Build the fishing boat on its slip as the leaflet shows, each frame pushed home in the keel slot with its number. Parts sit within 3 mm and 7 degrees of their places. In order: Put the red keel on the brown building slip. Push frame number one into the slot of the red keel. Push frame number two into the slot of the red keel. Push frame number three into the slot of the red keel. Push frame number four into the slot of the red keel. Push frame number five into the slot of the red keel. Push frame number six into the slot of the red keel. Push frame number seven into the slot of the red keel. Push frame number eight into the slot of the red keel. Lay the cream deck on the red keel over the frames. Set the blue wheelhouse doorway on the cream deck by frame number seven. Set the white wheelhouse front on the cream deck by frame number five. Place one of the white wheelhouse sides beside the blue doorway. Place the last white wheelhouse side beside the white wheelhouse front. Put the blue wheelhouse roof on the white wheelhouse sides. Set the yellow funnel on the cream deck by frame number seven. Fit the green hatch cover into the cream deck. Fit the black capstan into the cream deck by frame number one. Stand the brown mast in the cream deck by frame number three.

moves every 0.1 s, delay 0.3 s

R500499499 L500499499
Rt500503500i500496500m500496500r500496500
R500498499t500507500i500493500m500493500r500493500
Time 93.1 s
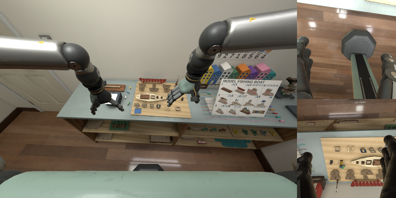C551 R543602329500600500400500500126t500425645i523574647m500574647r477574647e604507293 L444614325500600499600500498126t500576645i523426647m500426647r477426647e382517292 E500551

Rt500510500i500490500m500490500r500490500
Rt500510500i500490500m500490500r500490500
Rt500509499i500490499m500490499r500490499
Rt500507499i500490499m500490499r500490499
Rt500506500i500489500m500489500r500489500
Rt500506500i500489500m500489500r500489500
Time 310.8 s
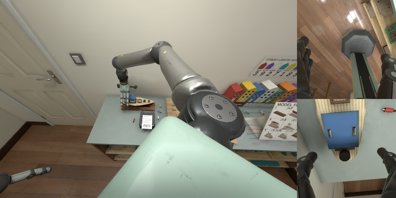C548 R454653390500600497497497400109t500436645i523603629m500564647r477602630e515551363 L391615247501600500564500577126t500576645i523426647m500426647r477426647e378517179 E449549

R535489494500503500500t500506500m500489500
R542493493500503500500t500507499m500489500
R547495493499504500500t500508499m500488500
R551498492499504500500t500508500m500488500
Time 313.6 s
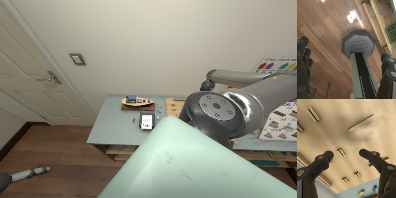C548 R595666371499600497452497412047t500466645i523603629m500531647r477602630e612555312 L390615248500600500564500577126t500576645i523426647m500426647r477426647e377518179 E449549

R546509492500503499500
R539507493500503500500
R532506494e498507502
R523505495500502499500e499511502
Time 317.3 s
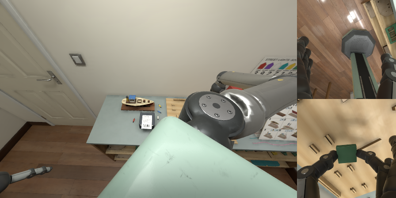C548 R609667370499600497452497412030t500476645i523581644m500524646r477582644e613555309 L390616248500600500564500577126t500576645i523426647m500426647r477426647e377518179 E449549

R448489507500494500500e491502520
R448489507500494500500e489501522
R448489507500494501500e486503527
R447490507499494501500e483502529
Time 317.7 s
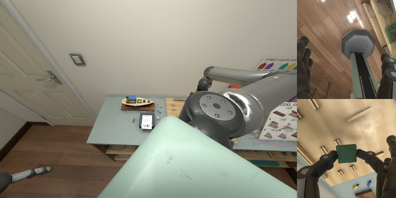C548 R586661373500600497460497409030t500476645i523578645m500524646r477581644e611555313 L390616248500600500564500577126t500576645i523426647m500426647r477426647e377517179 E449549

R447491507500494500500e480500532
R447492506500493500500e478500531
R447493506500493501500
R447492507500494501500
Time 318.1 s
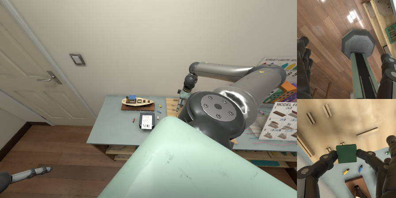C548 R566658376499600497467497406030t500476645i523577645m500524646r477581644e606556324 L390616248500600500564500577126t500576645i523426647m500426647r477426647e377518179 E449549

R448494507500494500500
R448495507500494500500
R447495507500495500500
R447496507500495500500
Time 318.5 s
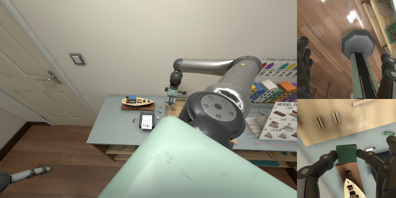C548 R543655380499600497476497403030t500476645i523577645m500524646r477581644e595555338 L390615248500600500564500577126t500576645i523426647m500426647r477426647e377517179 E449549

R447498507500495500500
R447499507500495501500e453496526
R449500507501495501500e453495523
R450502507501496500500
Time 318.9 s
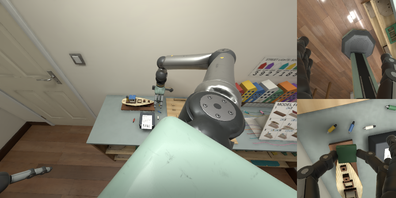C548 R517653383500600496485496401030t500476645i523577645m500524646r477581644e579554352 L390615248500600500564500577126t500576645i523426647m500426647r477426647e378517179 E449549

R455504506500497500500
R458505505500497501500
R467508504501497500500
R474509503501498500500
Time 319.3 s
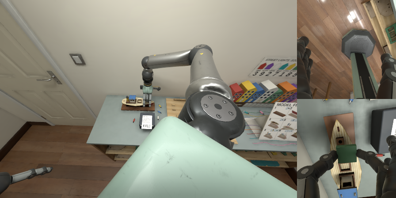C548 R494655387500600496492496400030t500476645i523577645m500524646r477581644e559553361 L391616248500600500564500577126t500576645i523426647m500426647r477426647e378518179 E449549

R483509502
R491507501500499501500
R497504500
hold
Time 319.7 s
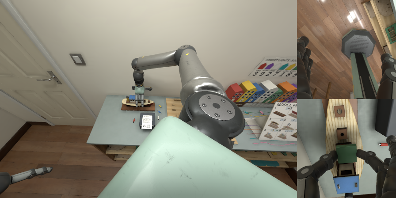C548 R481659389500600496495496400030t500476645i523577645m500524646r477581644e543555364 L391616247500600500564500577126t500576645i523426647m500426647r477426647e378518179 E449549

hold
hold
R500501500501500499500
R500504501
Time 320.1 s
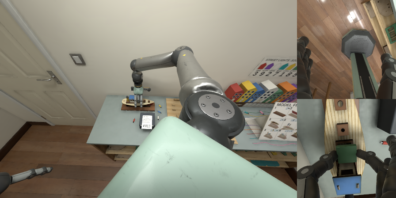C548 R479661390500600496496496400030t500476645i523577645m500524646r477581644e540556365 L391616247500600500564500577126t500576645i523426647m500426647r477426647e378518179 E449549

R501505501500499499500
R501503500
R500503499
R500503498
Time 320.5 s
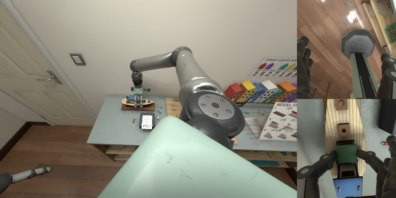C548 R479662390501600497496497400030t500476645i523577645m500524646r477581644e539557365 L391616247500600500564500577126t500576645i523426647m500426647r477426647e378518179 E449549

hold
R501499499
hold
hold
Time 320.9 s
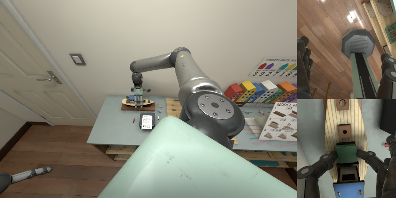C548 R479664390501600496497496400030t500476645i523577645m500524646r477581644e538557365 L391616247500600500564500577126t500576645i523426647m500426647r477426647e378518179 E449549

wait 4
R500501499
R500503499t500510497m500484495
R501501498t500503499m500495499
Rt500499500m500501500
hold
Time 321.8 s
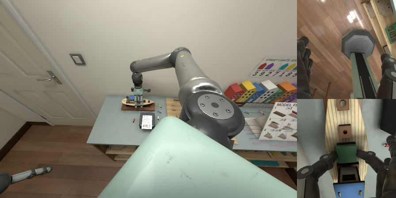C548 R479664390501600496497496400030t500476645i523577645m500524646r477581644e538558365 L391616247500600500564500577126t500576645i523426647m500426647r477426647e378518179 E449549

R500499499t500499500
Rt500499500m500500499
Rt500497500m500502500
Rt500492500i500508496m500507500r500507496
